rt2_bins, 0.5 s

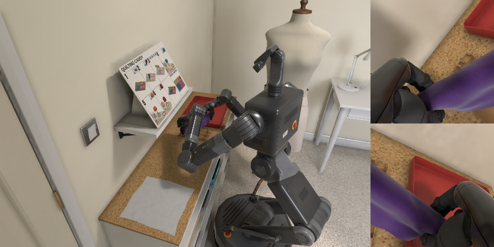R 480 -88 82, 7 0 -100, 100 0 7, 12, tips 15 27 125, 25 55 127, 6 52 126, -10 41 65, -21 39 58. L 492 125 82, 7 0 -100, -100 0 -7, 12, tips 15 -27 124, 24 -53 126, 6 -55 125, -10 -40 65, -21 -39 59. Base. Camera -399 1041 961, 58 -60 -55, -73 -68 -3

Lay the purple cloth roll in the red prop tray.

0 128 128 128 128 128 128 254 128 128 128 128 128 128 128 128 128 128 128 128 128 128 128 128 128 128 128 128 128 234 128 128 128 128 128 128 128 128 128 128 128 128 128 128 128 133 126 121
